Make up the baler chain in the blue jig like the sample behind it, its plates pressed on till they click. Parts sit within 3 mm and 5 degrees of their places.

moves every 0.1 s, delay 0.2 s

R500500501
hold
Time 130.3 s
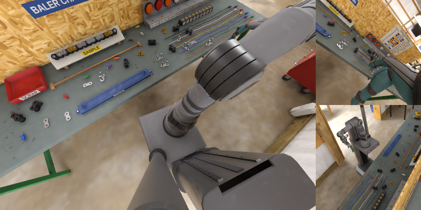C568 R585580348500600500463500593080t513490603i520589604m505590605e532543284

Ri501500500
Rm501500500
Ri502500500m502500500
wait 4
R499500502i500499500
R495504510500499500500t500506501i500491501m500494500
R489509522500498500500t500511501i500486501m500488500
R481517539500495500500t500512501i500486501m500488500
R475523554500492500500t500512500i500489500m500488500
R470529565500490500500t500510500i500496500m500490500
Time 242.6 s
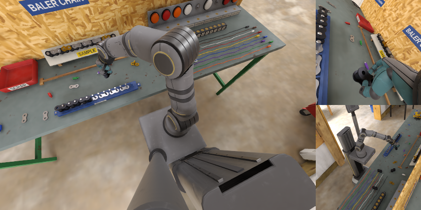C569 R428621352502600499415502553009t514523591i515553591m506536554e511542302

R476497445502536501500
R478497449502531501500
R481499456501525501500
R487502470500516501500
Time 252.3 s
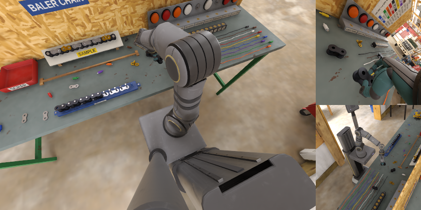C569 R500621379500600500565500576009t514523591i515553592m506537554e519539295

R423500462500469501500
R425500457500468501500
R428500452499467501500
R432499448499467500500
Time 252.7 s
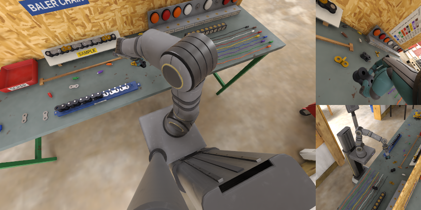C569 R471621367500600501532499595009t514523591i515553592m506538553e516539293

R435499444499467500500
R441499440500468501500
R448499437500469501500
R455499442500473501500
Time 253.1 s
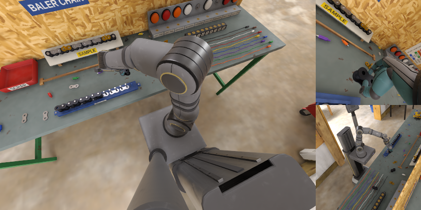C569 R452621353501600500501500600009t514523591i515553592m506538553e515539291

R460499452499478500500
R467501467499485500500
R478505481499491500500
R488507491
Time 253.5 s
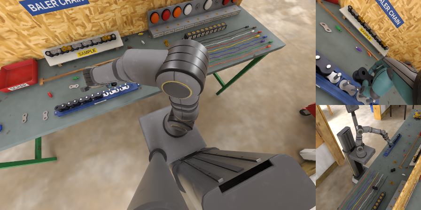C569 R436620334500600501470499595009t514523591i515553592m506538553e514539289

hold
hold
hold
hold
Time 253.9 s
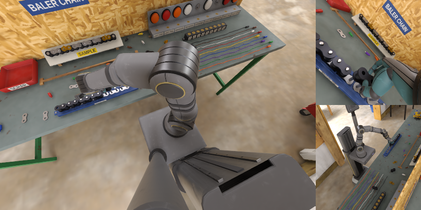C569 R430622328500600500463500593009t514523591i515553592m506538553e511540289

hold
hold
hold
R502499502
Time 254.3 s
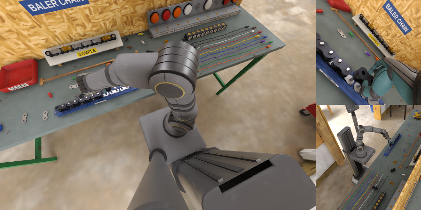C569 R430623328500600500462500593009t514523591i515553592m506538553e511540289

hold
hold
R501499501
hold
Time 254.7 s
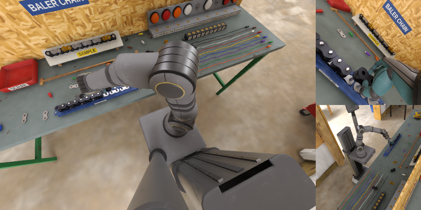C569 R430622328500600500463500593009t514523591i515553592m506538553e511540289

hold
R500501500501500501500
R500503499501501501500
R500504499501501501500
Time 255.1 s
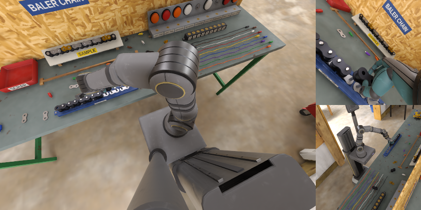C569 R430622329500600500463500593009t514523591i515553592m506538553e511540289

R500505500
R501507501
R501509501
R501510500
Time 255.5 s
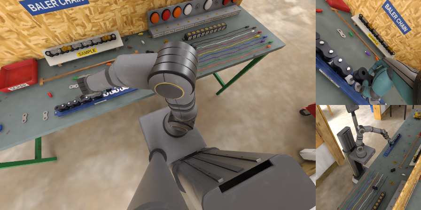C569 R430624328499600501463499593009t514523591i515553592m506538553e510540289

R500511500
R500513500
R501515501
R501514501
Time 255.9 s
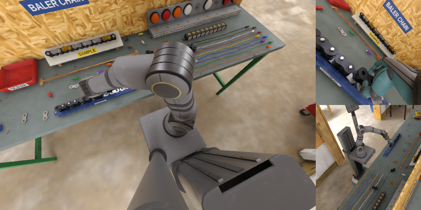C569 R430627328499600501463499593009t514523591i515553592m506538553e509541289

R501512501
hold
hold
hold
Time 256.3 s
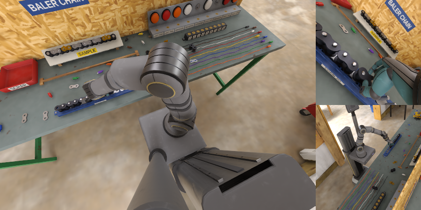C569 R430632328499600501463499593009t514523591i515553592m506538553e506541290

hold
Rt500505498i501494497
Rt500502499i500498499
Rt500499500i500501500
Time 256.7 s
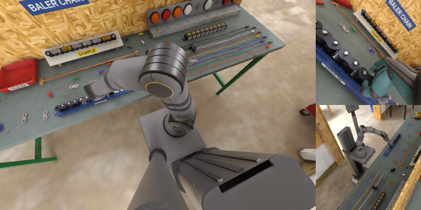C569 R430632328499600501463499593009t514523591i515553592m506538553e506542290

R501496501t500498500i500501500
R501486501t500497500i500501500
R501475501t500497500i500502500
R501468500499500500500t499495500i499506500m500500501
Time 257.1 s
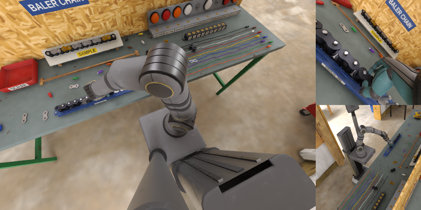C569 R430632328499600501463499593012t514522591i514555592m506538553e507541290

R500469500m500499505
R500478501t500498500m500500505
R501488501499500499500m500500505
Rm499500505
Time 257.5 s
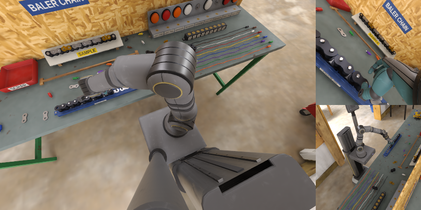C569 R430624328499600501463499593018t513517591i514560592m506537554e510540289

hold
Rm500500503
hold
Rm500500501 B501496500
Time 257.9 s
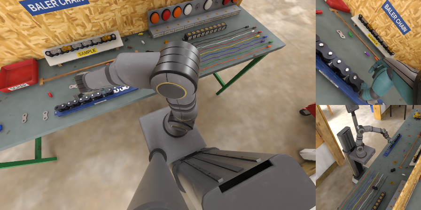C569 R430621328500600500463500593019t514517591i514561592m505537561e511540289

B505485500
B510470500
B515457500
B517449500
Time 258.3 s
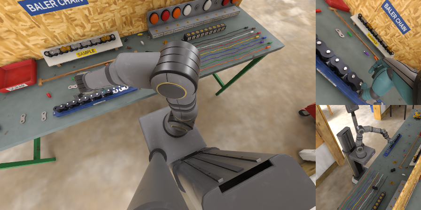C569 R432621329500600500463500593019t514517591i514561592m505537562e512540290

B517449500
B515455500
B511467500
B506482500
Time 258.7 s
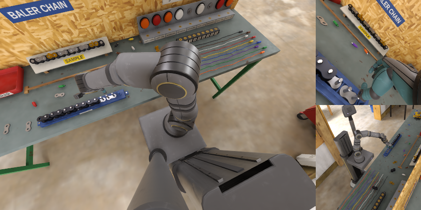C569 R432624327500600500464500593019t514517591i514561592m505537562e513543287

hold
hold
hold
hold
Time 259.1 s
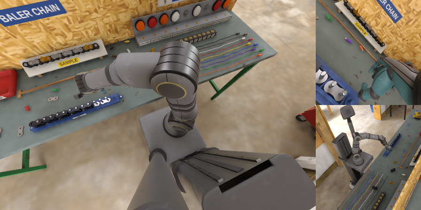C569 R429626325500600500464500593019t514517591i514561592m505537562e510545286

hold
hold
R506504509500502500500
R513508520500505500500
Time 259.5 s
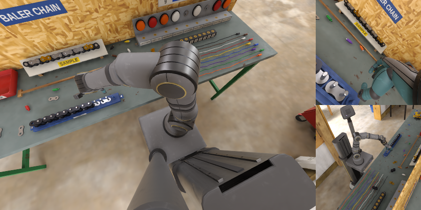C569 R427625321500600500464500593019t514517591i514561592m505537562e508543281

R525510539500509500500
R535507555500514500500
R543504568500518500500
R546502573500521500500
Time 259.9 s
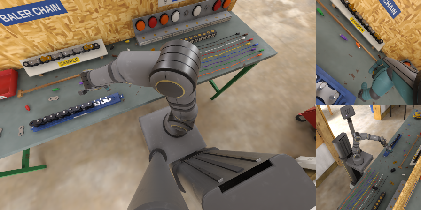C569 R431627329500600500470500595019t514517591i514561592m505537562e508543282

R548501575500523500500
R548500575500524500500
R548501574500523500500
R545503570500521500500
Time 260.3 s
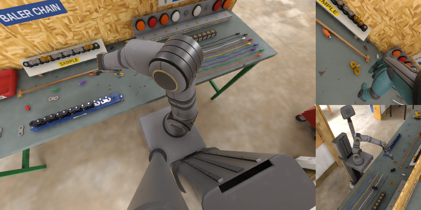C569 R446628351500600499493501600019t514517591i514561592m505537562e508544286

R540508561501517500500
R532513549501513500500
R521517532501508500500
R512517518500505500500
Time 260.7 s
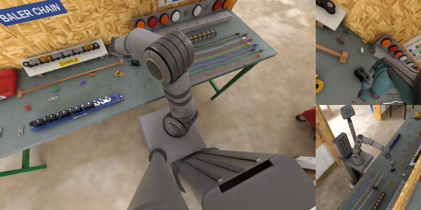C569 R460629373500600499515501599019t514517591i514561592m505537562e505546293

R505512508
hold
hold
hold
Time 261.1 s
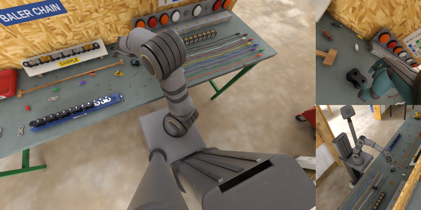C569 R464634379500600499521501598019t514517591i514561592m505537562e502549298

hold
hold
hold
R500500499
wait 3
R498504502
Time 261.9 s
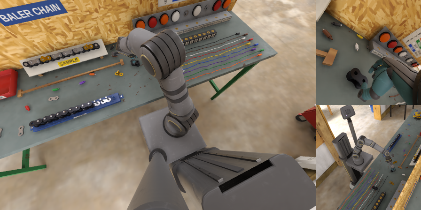C569 R464634379500600499521501598019t514517591i514561592m505537562e502549298

R495509503501499500500
R494515503
R495517503
R498515502
R499511501
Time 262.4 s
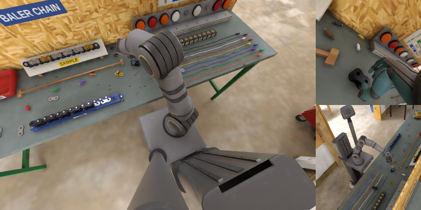C569 R462637379500600500521500598019t514517591i514561592m505537562e500550299

hold
hold
hold
hold
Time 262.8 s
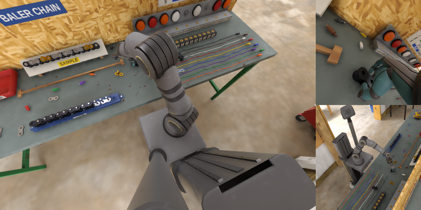C569 R462641380500600500520500598019t514517591i514561592m505537562e498551300

Rt501505500i501494500
hold
Ri501494500
Rt500503500i501494500
Ri501494500
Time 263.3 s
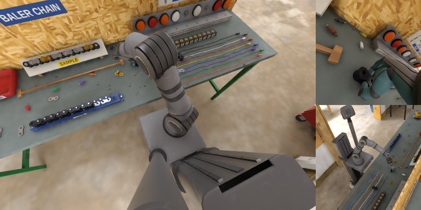C569 R462641380500600500520500598013t514521591i514556592m505537562e498551300

Rt499498499i500498499
Rt500502498i500496497m500500499
Rt501506497i501494496m500500497
R501493500
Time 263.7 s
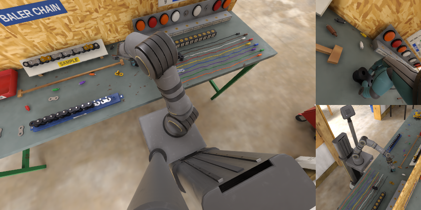C569 R462641380500600500520500598011t514521591i515553593m505537562e498551300

R501482500t501508498i502492497m500500497
R497467494500498500500m500500497
R490455483500494500500
R479455466500491500500t500507497m500500497
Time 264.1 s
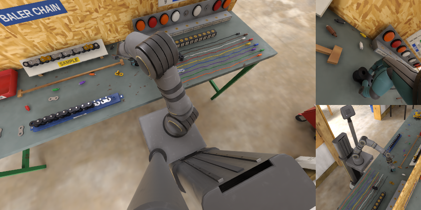C569 R462640379500600500520500598009t515523590i515553591m505537559e499551300

R469465448500488500500
R461479435499485500500
R457490428499483500500i500491496m500500498
R456496426499482500500
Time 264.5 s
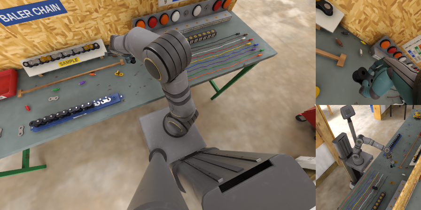C569 R456626371500600501512499599009t515523591i516553592m505537556e505546293

R455498425500482500500
R455499425500482500500m500501498
R455499425500482500500
R456499426499483500500
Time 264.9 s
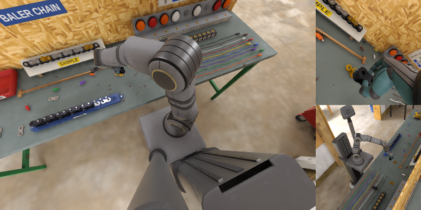C569 R442624348500600500493500600009t515523591i515553592m505537554e508544285

R457499428499484500500
R461499435499487500500
R466500444499489500500
R475501458
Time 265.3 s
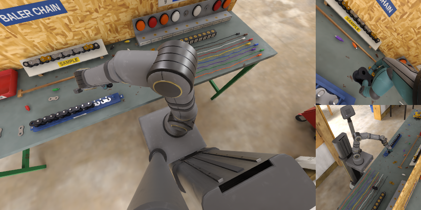C569 R425624321500600500472500596009t515523591i515553592m505538553e504544281

R484505473499495500500
R492506487
R497505495
hold
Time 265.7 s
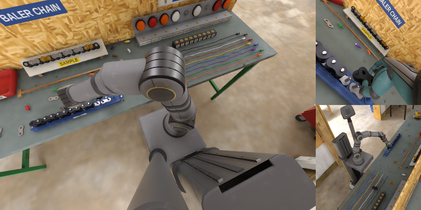C569 R418624308500600500465500594009t515523591i515553592m505538553e501545281

hold
hold
hold
hold
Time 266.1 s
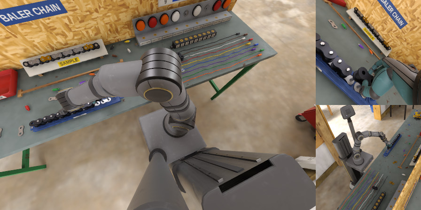C569 R416626307500600500464501593009t515523591i515553592m505538553e500546280

hold
R502499502
hold
hold
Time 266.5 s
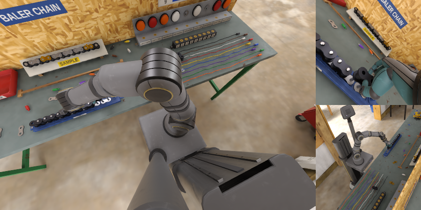C569 R416626307500600499464501593009t515523591i515553592m505538553e500546280

hold
hold
R501501501501501502500
R501503500502501504500
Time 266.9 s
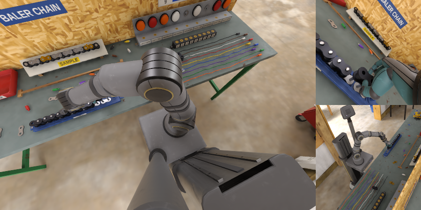C569 R417626307500600499464501593009t515523591i515553592m505538553e500546281

R501505500
R501505500
R501507501501500501500
R501508501
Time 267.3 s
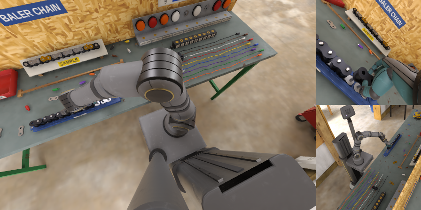C569 R417627307498600501465498594009t515523591i515553592m505538553e500546280

R500510501
R500511501
R501513501
R501515501
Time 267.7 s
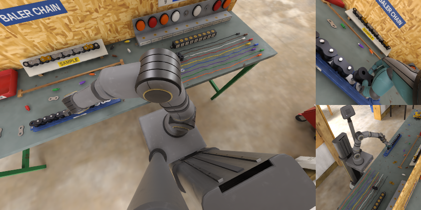C569 R417630307497600502465497594009t515523591i515553592m505538553e499546280

R501514501
R501512501
hold
hold
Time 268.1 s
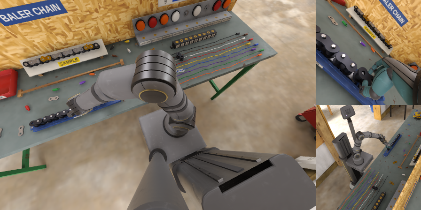C569 R417634307497600502465497594009t515523591i515553592m505538553e497547280

hold
hold
R501500501t500503499i501495498
Rt499500500i500499500
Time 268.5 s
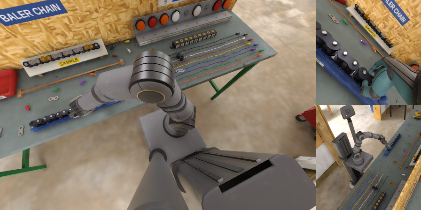C569 R417636307497600502465497594009t515523591i515553592m505538553e496547281

R501499501t500499500i500501500
R501496501t500498500i500501500
R501487501t500497499i500502499
R503478503t500497500i500502499
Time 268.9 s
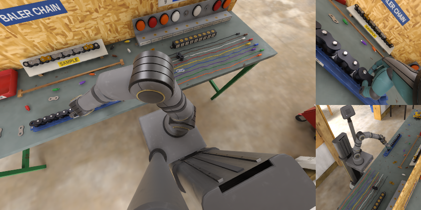C569 R417636307497600502465497593011t514522591i514554593m505538553e496547281

R517475512500503500500t499494500i499507499m500499504
R533478524499507500500t499497500m500498506
R546485538499511500500m500499507
R550492549499515500500i500501500m500500505
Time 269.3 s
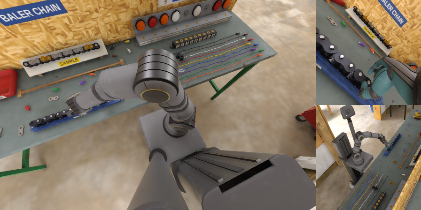C569 R418631308497600502465497594016t514518591i514558592m505538553e499546280

R549497560499518500500m500500504
R548500569499521499500
R549500573499522499500
R551500573499522499500
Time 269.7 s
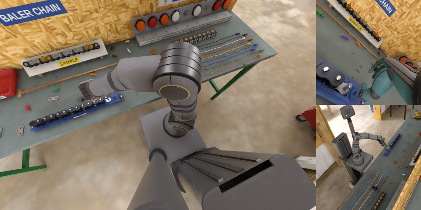C569 R432628321497600501479498598020t514517591i514562592m505536561e509543280

R555499570499522500500
R559500566500522500500
R564500562500521499500
R568500558500521499500
